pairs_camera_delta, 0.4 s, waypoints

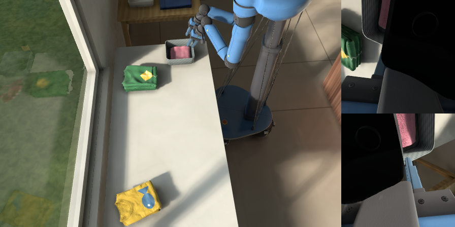R 136 -578 2227, -42 57 71, -91 -22 -35, 26. L 141 -489 2167, -43 49 76, 90 18 39, 26. Base. Camera 1676, -5 -56 -83

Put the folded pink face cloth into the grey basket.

R: position x=+1 y=-5 z=-2 grip=+13 | L: position x=+1 y=+1 z=-6 grip=+13 | base forward=+0 left=+0 turn_left=+0.0
